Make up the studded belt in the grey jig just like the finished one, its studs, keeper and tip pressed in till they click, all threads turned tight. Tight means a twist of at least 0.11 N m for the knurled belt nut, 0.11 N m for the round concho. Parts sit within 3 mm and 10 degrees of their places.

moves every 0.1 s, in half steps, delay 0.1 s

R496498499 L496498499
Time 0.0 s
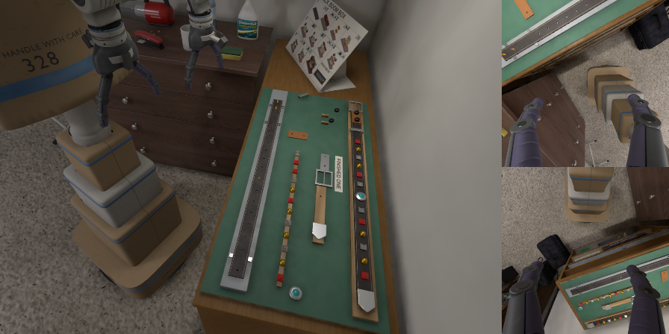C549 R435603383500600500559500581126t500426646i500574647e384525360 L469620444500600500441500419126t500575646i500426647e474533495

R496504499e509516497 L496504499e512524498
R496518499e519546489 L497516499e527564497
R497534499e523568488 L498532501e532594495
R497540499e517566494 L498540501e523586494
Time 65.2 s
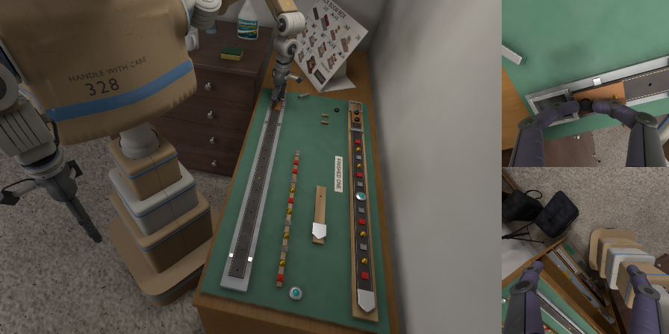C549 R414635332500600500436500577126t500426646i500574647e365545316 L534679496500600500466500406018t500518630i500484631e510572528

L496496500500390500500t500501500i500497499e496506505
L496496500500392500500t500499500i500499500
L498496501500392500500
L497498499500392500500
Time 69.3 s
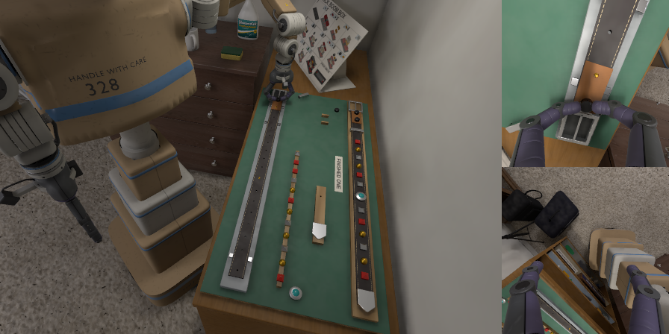C549 R414635332500600500436500577126t500426646i500574647e365545316 L534680495500600500400500496013t500517629i500487630e507579530

L497498499500602500500
L497498499500604500500
L496498500500604500500
L496498500500600500500
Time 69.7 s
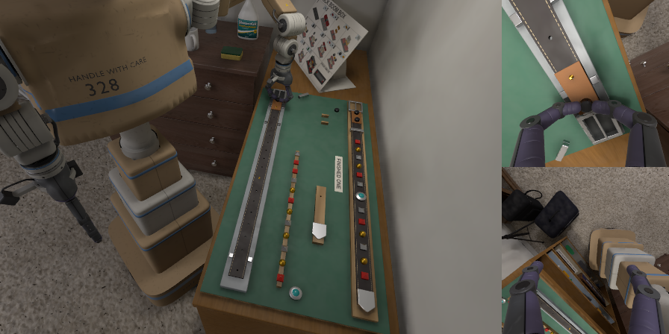C549 R414635332500600500436500577126t500426646i500574647e365545316 L534680495500600500426500567013t500517629i500487630e507578530

L497498502500600500500e502500499
L497498502500602500500
L498496501502602499500
L498496501502604499500
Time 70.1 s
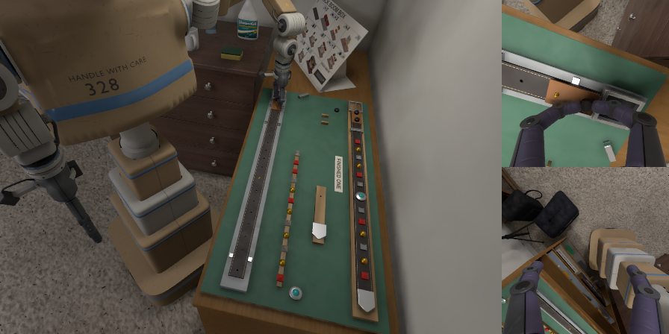C549 R414635332500600500436500577126t500426646i500574647e366545316 L534680495500600499493501600013t500516629i500487630e508577530

L498498501500604500500e502500499
L498498501500602500500
L498498501500602500500
L498498501500600500500
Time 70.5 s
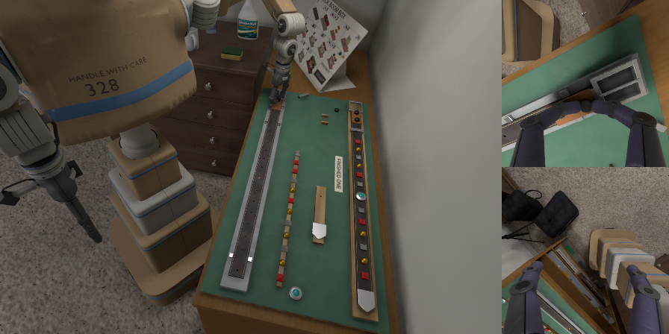C549 R414635332500600500436500576126t500426646i500574647e366545316 L534680495500600500566500575013t500516629i500487630e508576529

L498498501500600500500
L498498501500604500500e503498498
L498498501500604500500
L498498501499602498500
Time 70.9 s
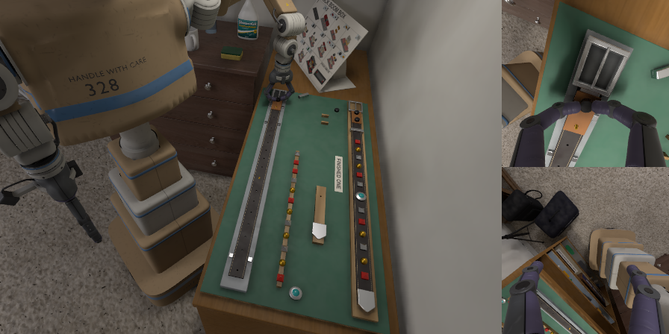C549 R414635332500600500436500577126t500426646i500574647e366545316 L534680496500600500600500509013t500516629i500487630e509575529

L498498501499602498500e498498501
L498498501500602500500
L498498501500600500500
L498498501500602500500
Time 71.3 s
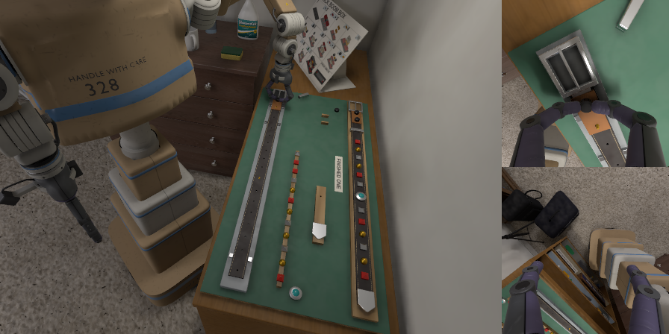C549 R414635332500600500436500576126t500426646i500574647e366545316 L534680496500600500578500437013t500516629i500487630e509574528

L498498501500604500500
L498498501500604500500e503500498
L497498499500602500500
L497498499500602500500
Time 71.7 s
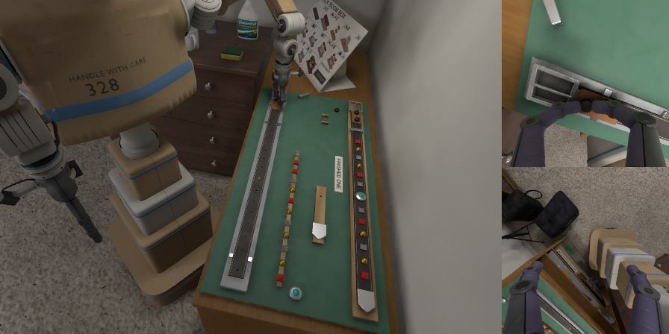C549 R414635332500600500436500577126t500426646i500574647e366545316 L534680496500600500512500401013t500516629i500487630e510573528

L497498499500600500500
L497498499500594500500e502502499
L497498499500562500500
hold
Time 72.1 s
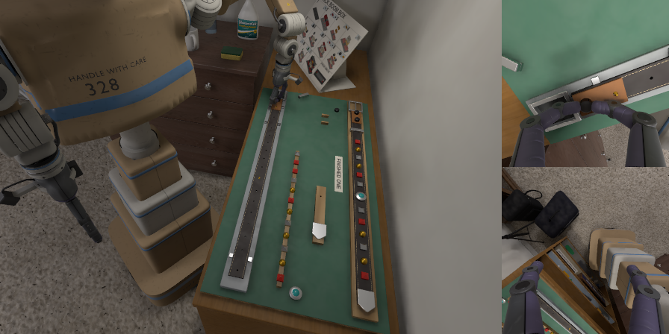C549 R414635332500600500436500577126t500426646i500574647e366545316 L534680496500600500441500419013t500516629i500487630e510572527

hold
hold
L497496499499494498500t500497499i500507497
L497494499499482498500t500501500i500501500
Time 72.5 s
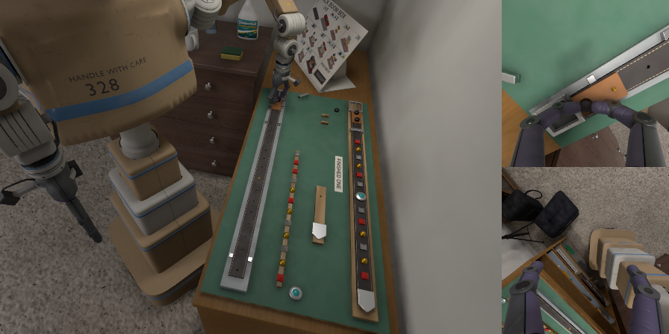C549 R414635332500600500436500577126t500426646i500574647e365545316 L534680496500600500434500425013t500516629i500487630e510572527

L497494499500448500500t500502500i500498500
L497496499500414500500t500504500i500496500
L496496500500400500500t500504499i500496499
L497496502500396500500t500502500e496508505
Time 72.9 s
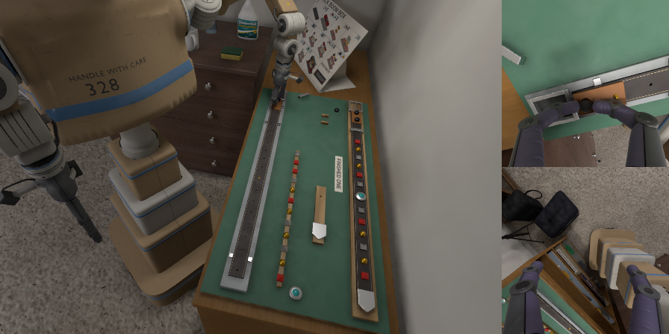C549 R414635332500600500436500577126t500426646i500574647e365545316 L534680496500600500466500406018t500519630i500484631e510572527

L497498502500394500500i500497500
L497498499500396500500
L497498499502394499500
L497496499502394499500
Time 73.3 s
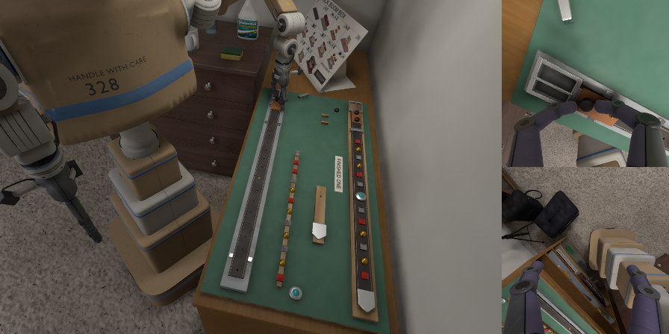C549 R414635332500600500436500577126t500426646i500574647e366545316 L534680496500600500542500409024t500521630i500481631e509573528

L497496499499396498500e497508502
L497496499499396498500
L496498500500396500500
L497498499500396500500e499506503
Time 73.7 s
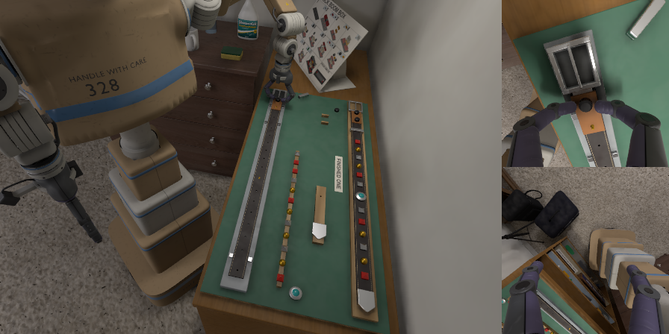C549 R414635332500600500436500576126t500426646i500574647e365545316 L534680496500600500595500468024t500521630i500480631e509574529

L497496499500396500500
L499496498500394500500
L497498499500396500500e498508504
L497498499500398500500
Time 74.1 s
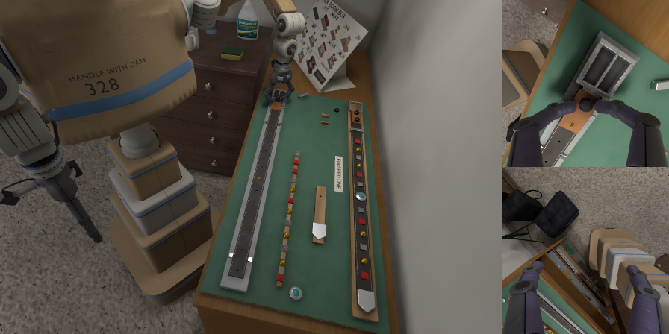C549 R414635332500600500436500577126t500426646i500574647e366545316 L534680496500600500593500536024t500521630i500480631e509575529

L500496500500394500500
L500496500500396500500
L500496500500394500500e500508500
L497498499500394500500
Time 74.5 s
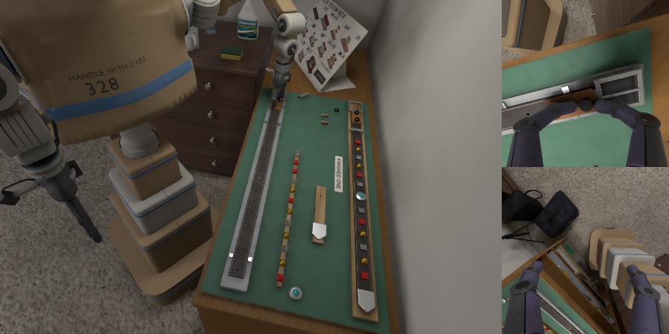C549 R414635332500600500436500577126t500426646i500574647e366545316 L534680495500600500532500595024t500521630i500480631e508576529

L498498501499394498500
L498496501499396498500
L498496501500396500500e500510500
L498498501500396500500
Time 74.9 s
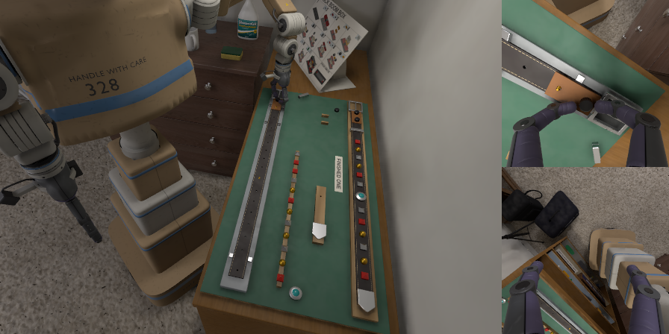C549 R414635332500600500436500576126t500426646i500574647e365545316 L534680495500600500454500589024t500521630i500480631e508577530

L498498501500394500500
L497498502500400500500
L497498499500440500500
L497498499
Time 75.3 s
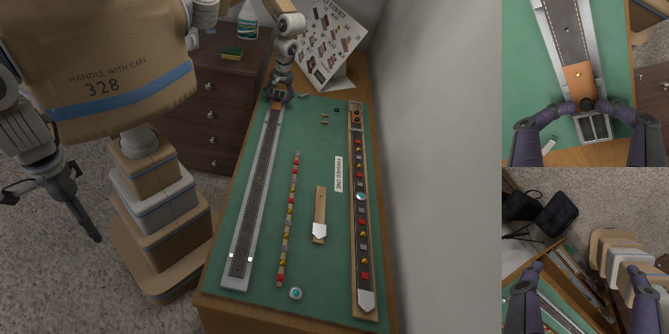C549 R414635332500600500436500577126t500426646i500574647e365545316 L534680496500600500405500532024t500521630i500480631e507578530

hold
hold
Lt500494501i500505500
hold
Lt500495500i500505500
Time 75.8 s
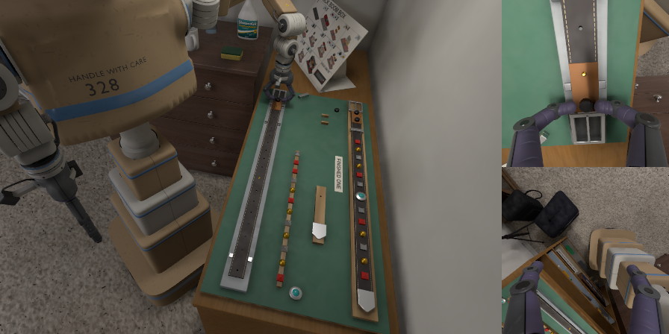C549 R414635332500600500436500577126t500426646i500574647e365545316 L534680495500600500403500523022t500519630i500481631e507578530

Lt500502500i500505500
Lt500499498i500505497
Lt500491494i500515491
Lt500484490i500522484
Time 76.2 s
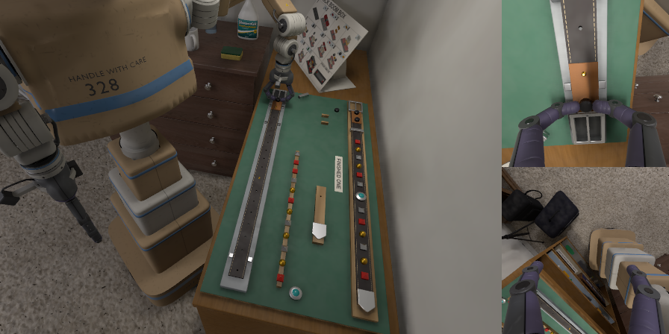C549 R414635332500600500436500577126t500426646i500574647e366545316 L534680495500600500403500523016t500518630i500485631e507578530

Lt500483489i500523483
L498496501500522500500t500483490i500525483e500508500
L498496501500566500500
L497496499500594500500
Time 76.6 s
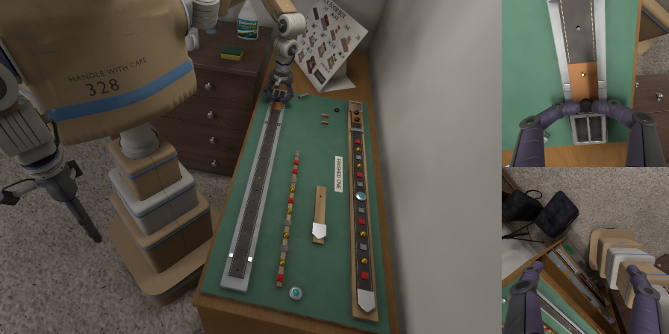C549 R414635332500600500436500576126t500426646i500574647e365545316 L534680495500600500405500530013t500516629i500486630e507579530

L497498499500606500500t500483489
L497498499500606500500
L497496499500606500500e503500498
L497496499500606500500
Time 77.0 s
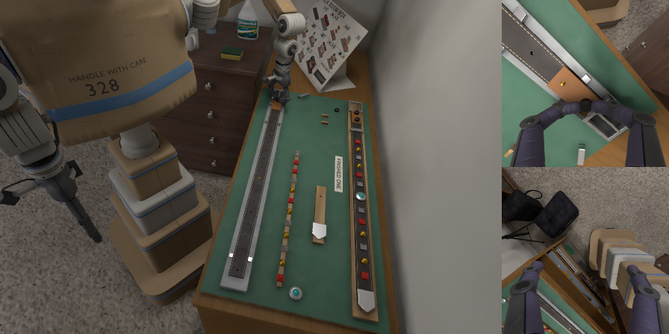C549 R414635332500600500436500577126t500426646i500574647e365545316 L534680495500600500450500587013t500516630i500486630e508577529

L497498499500604500500
L497498499500606500500
L498496501500606500500e502498499
L498496501500606500500
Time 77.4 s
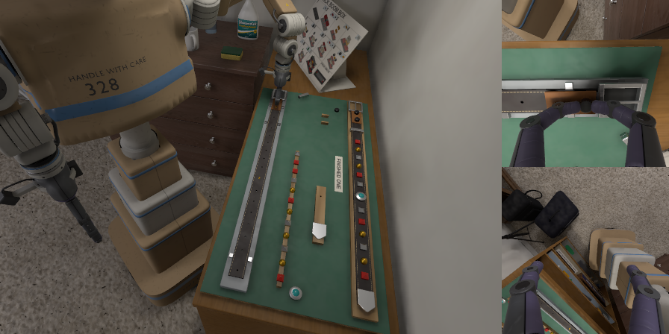C549 R414635332500600500436500576126t500426646i500574647e366545316 L534680495500600500528500596013t500516630i500486630e508576529

L497496499500606500500
L497496499500606500500
L497498499499606498500e500498500
L497496499499604498500
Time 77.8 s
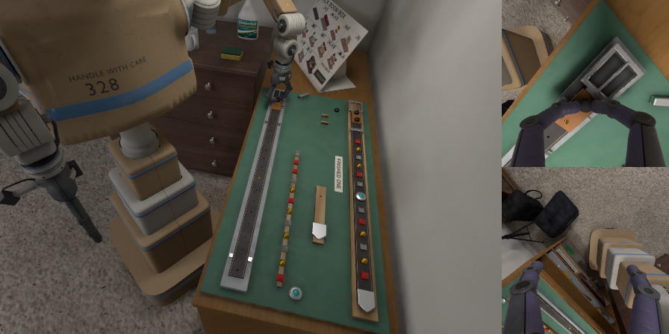C549 R414635332500600500436500577126t500426646i500574647e366545316 L534680495500600500583500556013t500516630i500486630e509575529

L498496501500606500500
L498496501502608499500
L498496501502606499500e502500499
L498496501500606500500
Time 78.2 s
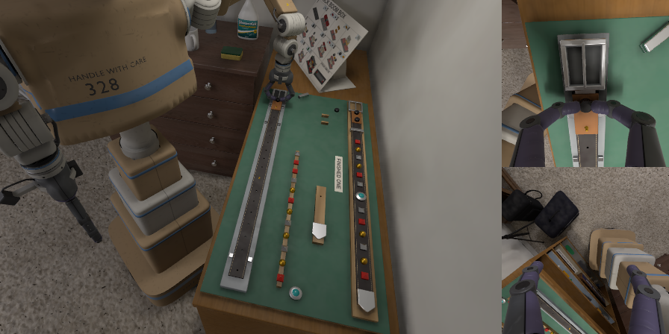C549 R414635332500600500436500577126t500426646i500574647e366545316 L534680496500600500596500470013t500515630i500486630e509574528

L498496501500606500500
L498496501500604500500
L498496501500608500500
L498496501500606500500e502498499
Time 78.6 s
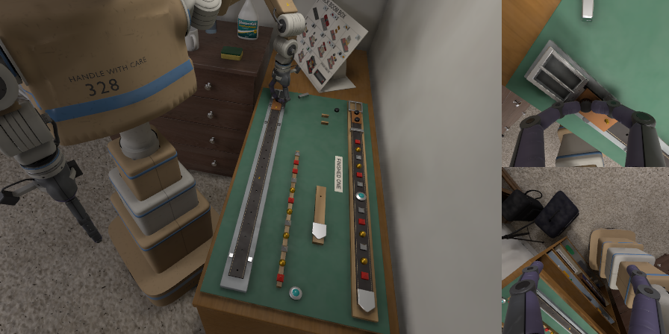C549 R414635332500600500436500577126t500426646i500574647e365545316 L534680496500600500545500411013t500515630i500486631e510573528

L498496501499608498500
L498498501500606500500i500526481
L498498501500604500500e502500499
L497498499500584500500
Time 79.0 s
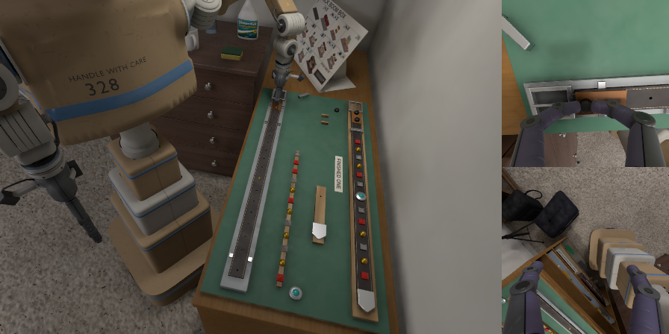C549 R414635332500600500436500577126t500426646i500574647e366545316 L534680496500600500478500403012t500515630i500486631e510572527

L498498501500542500500
hold
hold
Lt500487493i500520487
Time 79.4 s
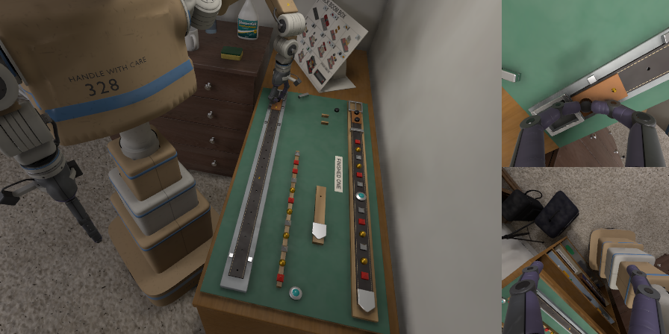C549 R414635332500600500436500576126t500426646i500574647e366545316 L534680496500600500436500423013t500516630i500486630e510572527

Lt500495498i500508496
Lt500501500i500499500
Lt500503500i500497500
Lt500505500i500495500
Lt500507500i500492500
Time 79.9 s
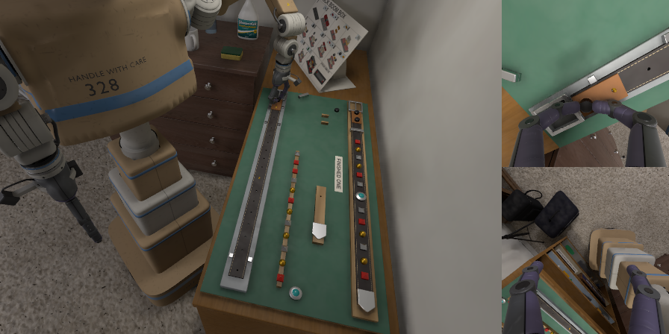C549 R414635332500600500436500577126t500426646i500574647e366545316 L534680496500600500436500423016t500518630i500485631e510572527

L496496500i500494500
Lt500502500
L497496499t500499500i500499500
hold
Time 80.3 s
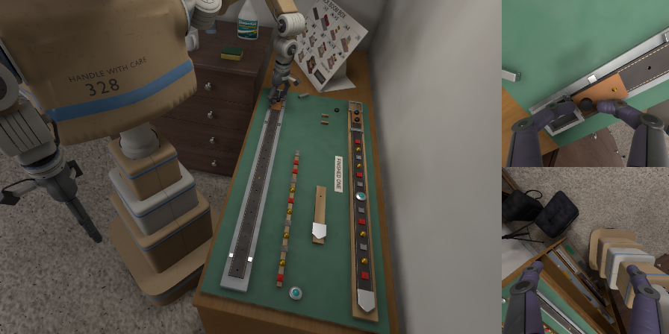C549 R414635332500600500436500577126t500426646i500574647e365545316 L534680496500600500436500424029t500523630i500478631e510572527

hold
L497490499
L497482499
L498478501
L498478501
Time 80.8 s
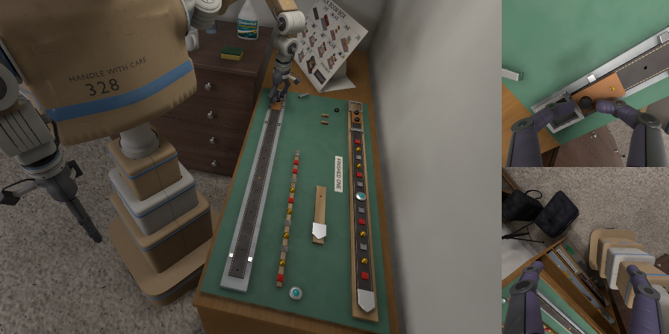C549 R414635332500600500436500577126t500426646i500574647e365545316 L534678496500600500436500424028t500523630i500478631e510572528

hold
L497494499
hold
hold
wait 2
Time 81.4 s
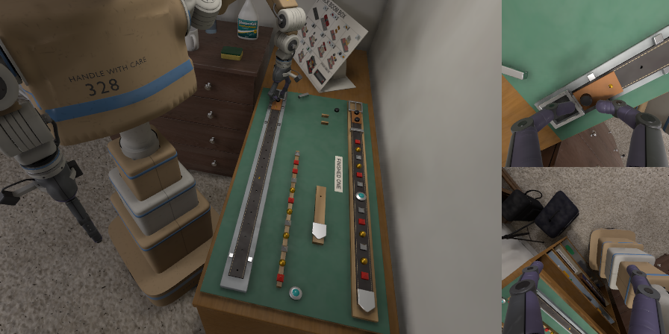C549 R414635332500600500436500576126t500426646i500574647e365545316 L534676496500600500436500424028t500523630i500478631e509570528

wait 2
B498503497
B491510490
B483519480
B476528472
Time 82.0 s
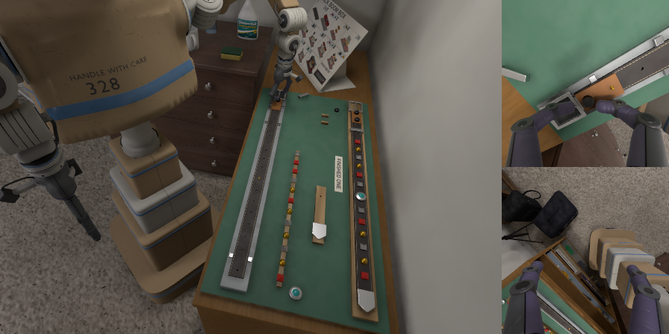C549 R412636335500600501437500578126t500426646i500574647e364545319 L536676496500600501434501425028t500523630i500478631e510570529

B473532469
B473531470
B478525475
B485516483
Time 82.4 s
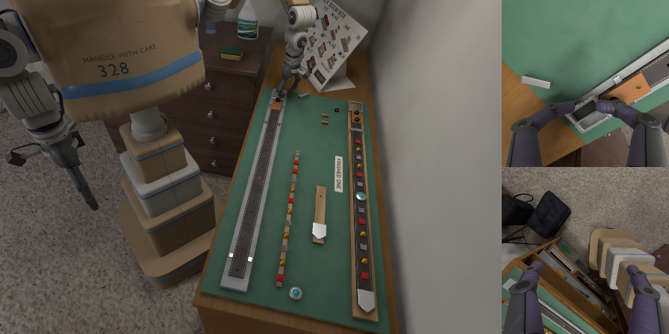C549 R407635354500600500444500583126t500426646i500574647e358545340 L545676503500600500428500431028t500523630i500478631e522570537

hold
hold
hold
hold
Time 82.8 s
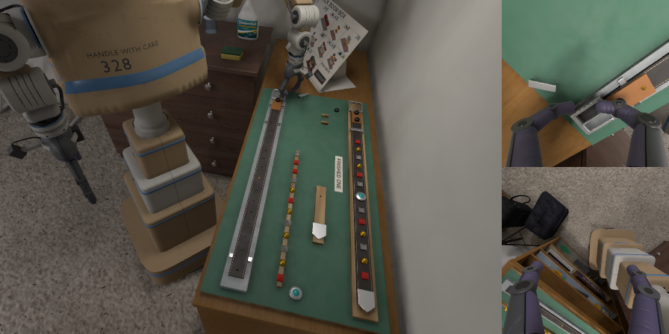C549 R405636356501600500446500584126t500426646i500574647e355546347 L546676503500600500426501433028t500523630i500478631e526571539

hold
hold
hold
hold
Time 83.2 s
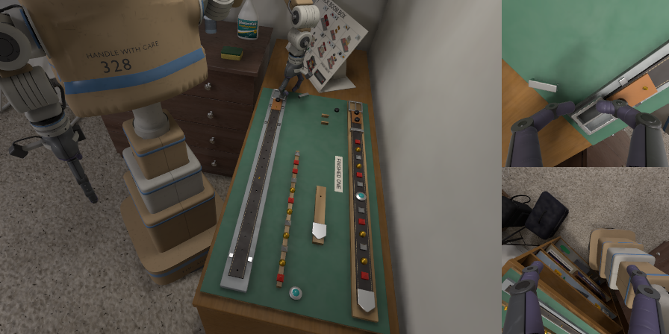C549 R406635357500600500446500584126t500426646i500574647e356545347 L547676503500600500426500433028t500523630i500478631e525571539

hold
hold
hold
L498496501500490500500
L503496500500474500500
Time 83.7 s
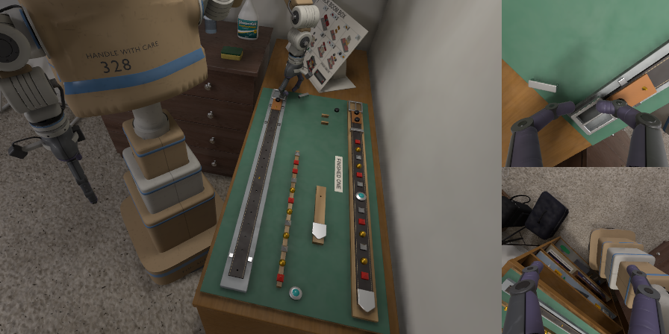C549 R406635357500600500446500584126t500426646i500574647e356545347 L547676503500600500426500433028t500523630i500478631e525571539

L510496497500446500500
L519496495500420500500
L534496490500406500500
L547496487502400499500
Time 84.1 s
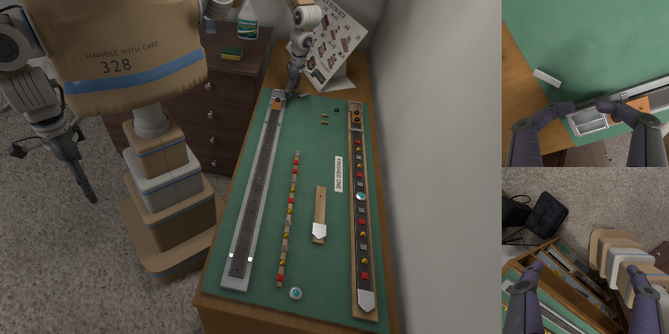C549 R406635357501600500446500584126t500426646i500574647e356545347 L549676502500600500457500410028t500523630i500478631e527571538

L557496484502398499500
L563496482499398498500
L567498481500396497500
L570498481502398499500
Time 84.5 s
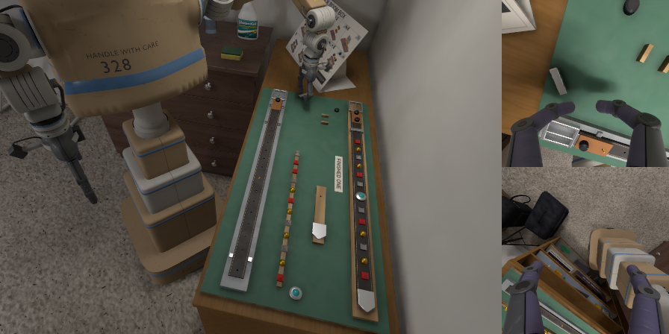C549 R406635357500600500446500584126t500426646i500574647e356545347 L562675499499600500532500405028t500523630i500478631e532576533

L569496479502400499500
L569496479502396499500
L567496481500398497500
L566496482500400497500
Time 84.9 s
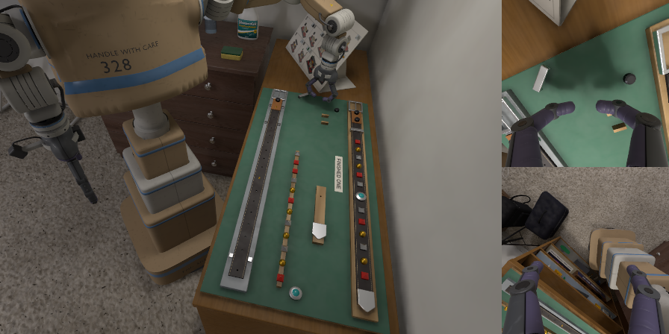C549 R406635357501600500446500584126t500426646i500574647e356545347 L578676494499600500589501455028t500523630i500478631e539583523

L561496483502398499500
L554496486502398499500e527522426
L539498491502402499500
L526496494503410497500
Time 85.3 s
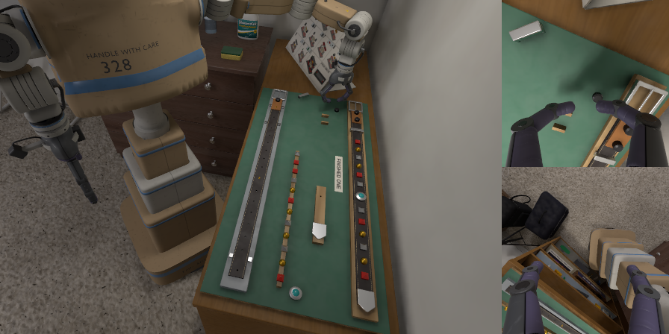C549 R406635357501600500446500584126t500426646i500574647e355545347 L591676490499600499595501531028t500523630i500478631e545589509

L513496497502432499500
L504496499500460497500
L500496500500482497500e502496496
hold
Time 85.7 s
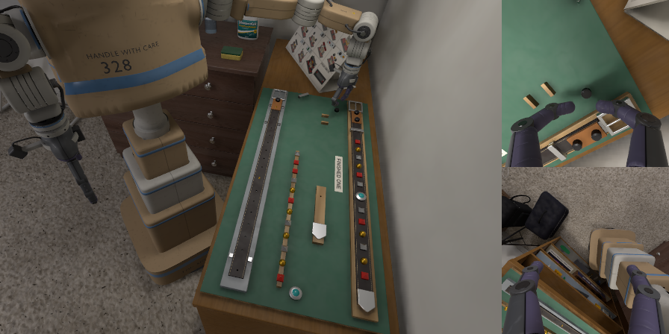C549 R406635357501600500446500584126t500426646i500574647e355545347 L596676489500600500568500573028t500523630i500478631e547590501

L497496500500500500500
hold
hold
hold
